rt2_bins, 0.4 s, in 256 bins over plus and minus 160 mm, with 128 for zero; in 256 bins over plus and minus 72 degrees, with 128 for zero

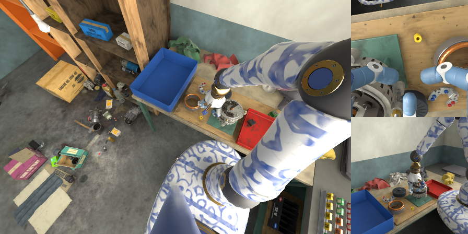R 368 175 142, 7 0 -100, 62 79 4, 31, tips 0 -23 132, 21 12 133, -20 12 133. Base. Camera -9 179 771, 36 19 -91, 48 -88 0

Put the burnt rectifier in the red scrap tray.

0 159 88 147 127 124 139 199 128 128 128 128 128 128 128 128 128 128 128 128
